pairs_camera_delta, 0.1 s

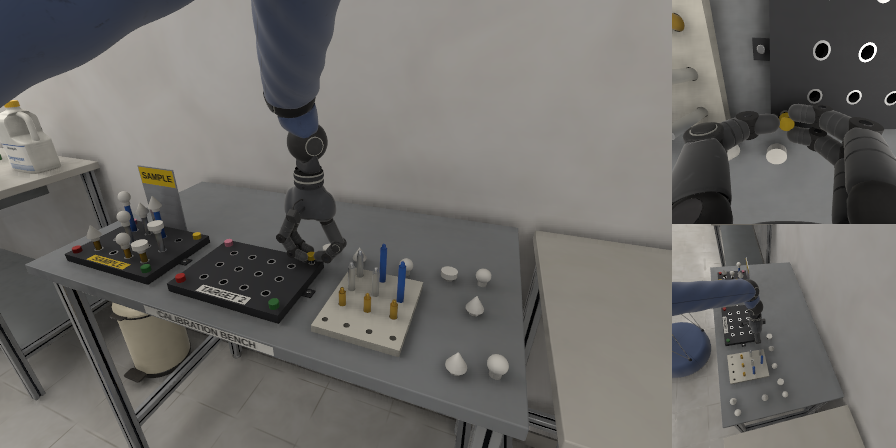R -53 76 803, 1 88 48, -91 -19 37, 9, tips 0 -17 158, 15 14 160, -15 15 160. Base. Camera 462, -2 -89 -45

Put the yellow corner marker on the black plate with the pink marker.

position x=+1 y=+3 z=+1 grip=-9 thumb thumb_x=+0 thumb_y=+3 thumb_z=-1 index index_x=+0 index_y=-2 index_z=-1 middle middle_x=+0 middle_y=-2 middle_z=-1 | base forward=+0 left=+0 turn_left=+0.0
